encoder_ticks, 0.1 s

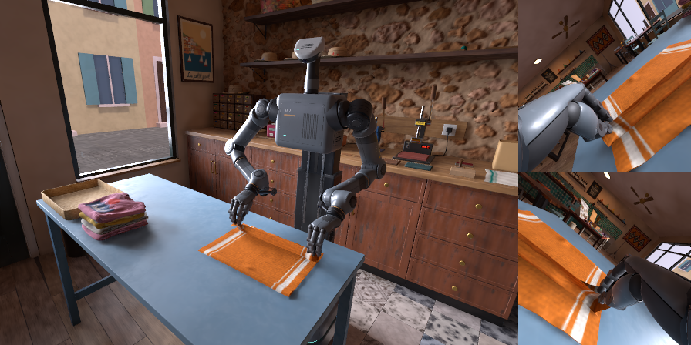R joints 5 46 -68 114 -45 -60 93, 435 -82 45, 41 2 -91, 91 9 41, 0, tips 14 42 124, 24 56 125, 6 55 126, -13 49 121. L joints -36 14 -15 123 -5 -24 12, 426 244 45, 41 -3 -91, -91 9 -41, 0, tips 15 -36 124, 24 -50 125, 6 -50 126, -13 -48 121. Torso joints 728. Base. Camera 1161 581 562, -75 -59 -30, -62 79 2
2109,2569,1274,3345,1539,1368,3104,0,14,42,124,24,56,125,6,55,126,-13,49,121,1636,2211,1872,3444,1989,1772,2181,0,15,-36,124,24,-50,125,6,-50,126,-13,-48,121,728,0,0,2048

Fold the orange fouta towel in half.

2099,2565,1271,3310,1502,1385,3136,0,22,78,106,23,37,116,6,42,119,-13,49,121,1627,2203,1876,3413,1985,1819,2172,0,21,-73,106,22,-28,114,6,-37,119,-13,-48,121,728,0,0,2048
